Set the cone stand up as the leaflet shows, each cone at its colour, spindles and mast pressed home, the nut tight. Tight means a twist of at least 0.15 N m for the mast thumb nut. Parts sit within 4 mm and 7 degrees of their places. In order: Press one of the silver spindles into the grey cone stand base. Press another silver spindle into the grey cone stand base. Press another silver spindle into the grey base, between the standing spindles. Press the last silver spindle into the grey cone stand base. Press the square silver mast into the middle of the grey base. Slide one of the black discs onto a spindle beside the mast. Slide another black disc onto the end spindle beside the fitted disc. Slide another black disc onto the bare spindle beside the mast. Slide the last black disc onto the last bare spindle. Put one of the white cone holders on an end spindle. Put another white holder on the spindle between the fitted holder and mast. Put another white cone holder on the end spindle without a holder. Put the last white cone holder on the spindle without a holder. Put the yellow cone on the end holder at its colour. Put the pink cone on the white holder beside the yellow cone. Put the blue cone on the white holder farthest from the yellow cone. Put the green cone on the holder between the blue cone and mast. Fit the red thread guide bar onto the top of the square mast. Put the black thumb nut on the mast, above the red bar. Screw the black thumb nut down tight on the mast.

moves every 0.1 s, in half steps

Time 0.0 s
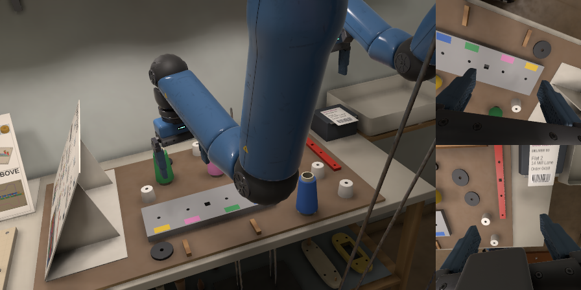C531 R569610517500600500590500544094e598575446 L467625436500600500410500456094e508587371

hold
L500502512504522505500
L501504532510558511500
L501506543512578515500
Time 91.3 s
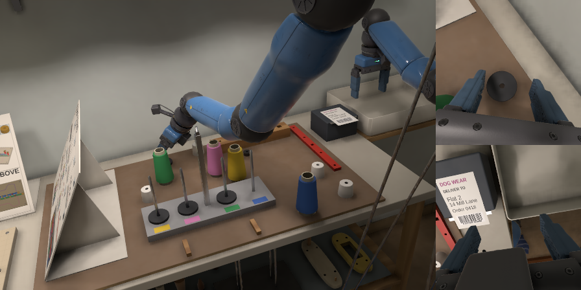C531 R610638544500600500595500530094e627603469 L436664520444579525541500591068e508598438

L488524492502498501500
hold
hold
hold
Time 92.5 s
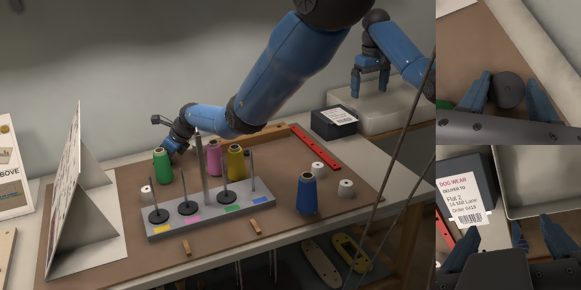C531 R610638544500600500595500530094e627603469 L434670519443579525541500591054e505595441

hold
hold
hold
hold
L503472497
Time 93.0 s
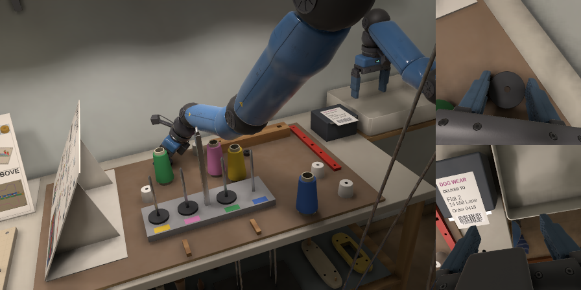C531 R610638544500600500595500530094e627603469 L434670519444579525541500591054e506595441

L510438493
R501498498 L524424480
L543426467
L559432456499498502500
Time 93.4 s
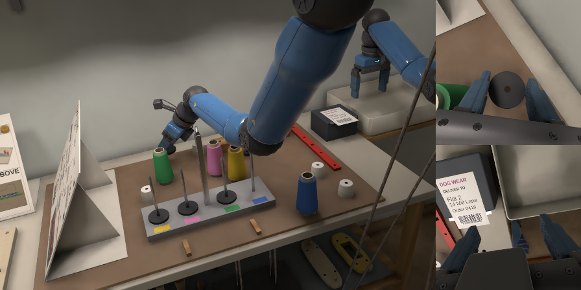C531 R610638544500600500595500530094e627603469 L441654514444579525541500591054e512603431

L567440447
L572448442
L573452443
L575454444498498499500
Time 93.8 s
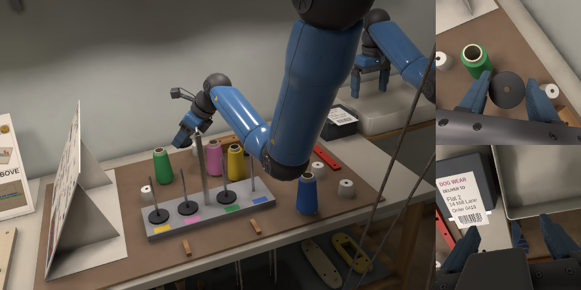C531 R610638544500600500595500530094e627603469 L457642502443578525540500592054e523611418

L577456440
L578462438
L580466439500498500500
L580470437
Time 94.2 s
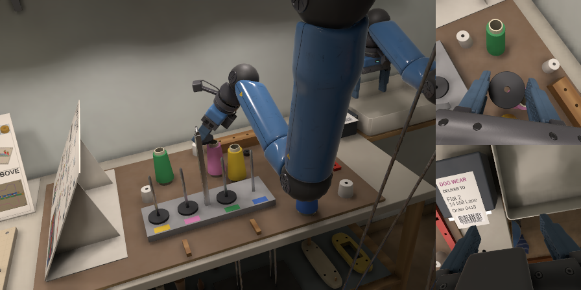C531 R610638544500600500595500530094e627603469 L475634489443579524539500592054e531615405

L580472437
L580472437
L580474437498498499500
L580476437
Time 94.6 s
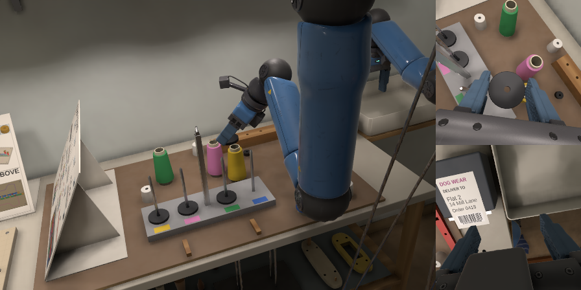C531 R610638544500600500595500530094e627603469 L492628475443579524539500592054e535617391

L576480442
L560498452
L543516467
L523514484
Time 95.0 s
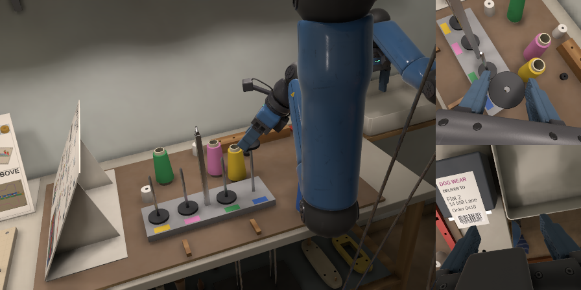C531 R610638544500600500595500530094e627603469 L504628466443579523538500592054e536616381

L507506494500498500500
hold
hold
L498504499
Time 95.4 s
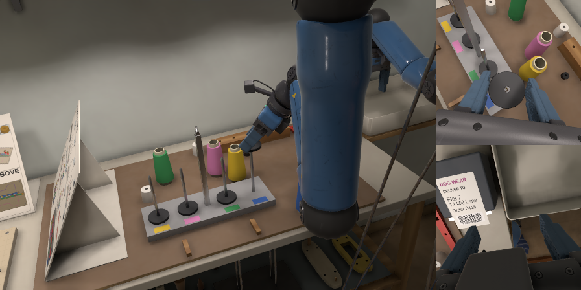C531 R610638544500600500595500530094e627603469 L505629466443579523538500593054e535616380

L498510499
L498518499
L500526500
L500538500
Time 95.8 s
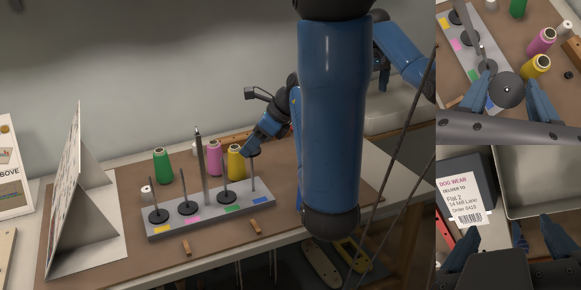C531 R610638544500600500595500530094e627603469 L504633466443579523537501593054e535616378

L500550500
L500566500
L502578501
L502582501
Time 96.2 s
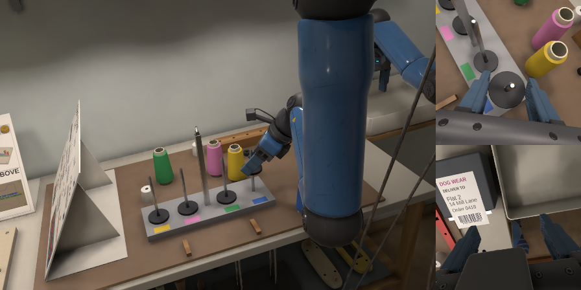C531 R610638544500600500595500530094e627603469 L504647466442579523537501593054e535615374

L500580500
L500570500501502498500
L500556500501500498514
R500500500 L500534500
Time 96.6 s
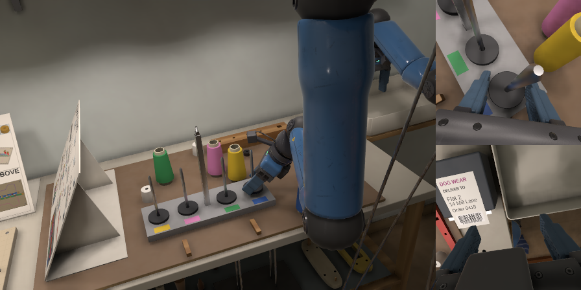C531 R610638544500600500595500530094e627603469 L504664466443579523537500593054e535615372

L502516501
hold
hold
hold
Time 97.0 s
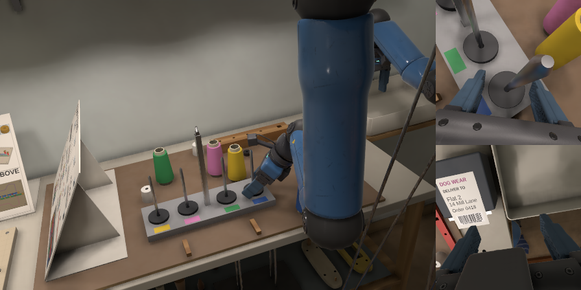C531 R610638544500600500595500530094e627603469 L505665466443579523537500593068e535615373

hold
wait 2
L503472497
L514444493
L534442487
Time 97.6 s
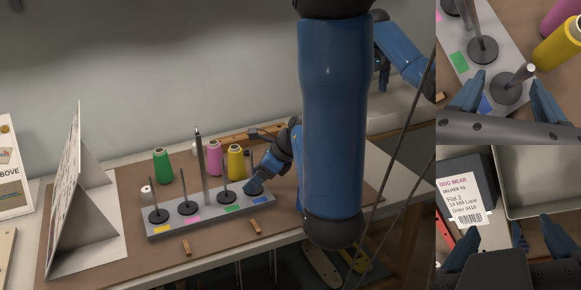C531 R610638544500600500595500530094e627603469 L506659465443579523537500593068e535615372

L551452483500502500500
L559468491500512500500
L561482505500524500500
L559492520500532500500
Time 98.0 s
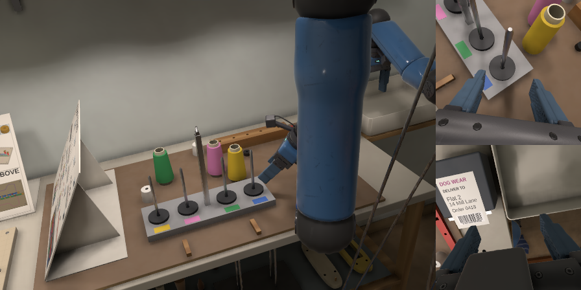C531 R610638544500600500595500530094e627603469 L518651464445579529546500589068e531615370

L555498529500534500494
L554504535500534500500
L554508535500534500500
L554510535500536500500
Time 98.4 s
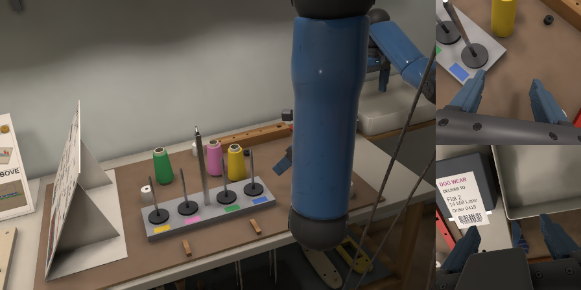C531 R610638544500600500595500530094e627603469 L530651471454579541567500574064e529615372

L553514534500536500500
L554516535501536498500
L554516535501534498500
L555516533500534500500
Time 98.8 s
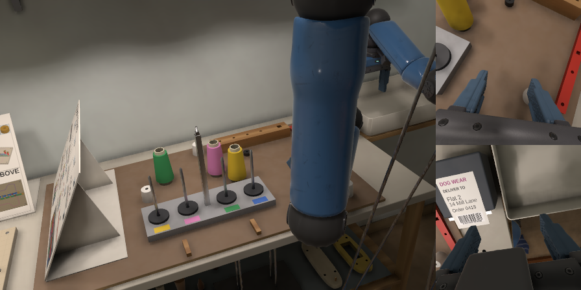C531 R610638544500600500595500530094e627603469 L542655479467579552585500553062e529615375

L553518532498536499500
L552518532501534498500
L547514527501530498500
L530508516500518500500
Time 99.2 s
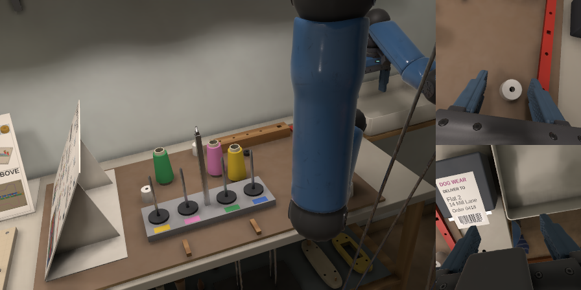C531 R610638544500600500595500530094e627603469 L554659486481579558595500531062e531616379

hold
hold
hold
hold
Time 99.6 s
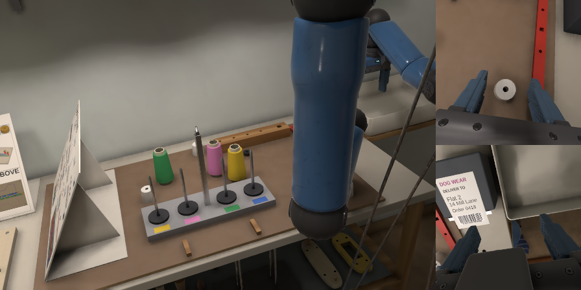C531 R610638544500600500595500530094e627603469 L555659486482579559596500528062e531616380

L498518499
L498536499500502500500
L498540499
L500536500501500498460
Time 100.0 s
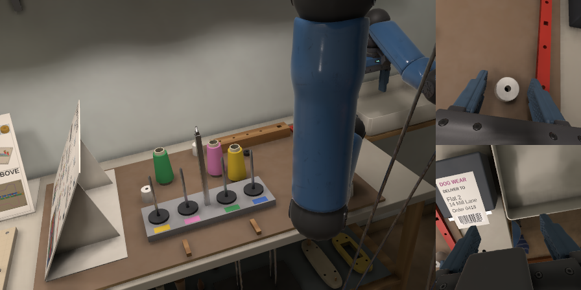C531 R610638544500600500595500530094e627603469 L555665486483579559596500528062e531616379

L501526498501500498460
L501514498500500500460
L500506500
L500502500500500500460
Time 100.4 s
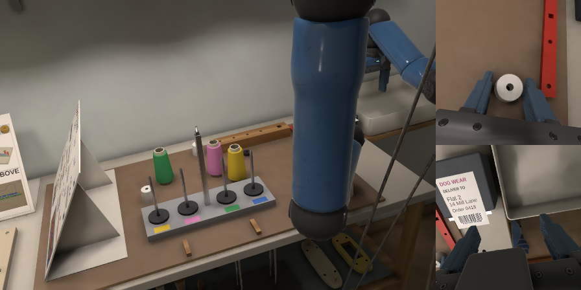C531 R610638544500600500595500530094e627603469 L555669486483579559596500528040e531616379

L500500500500500500460
hold
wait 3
L496466498500498500500
L487432494500494500500
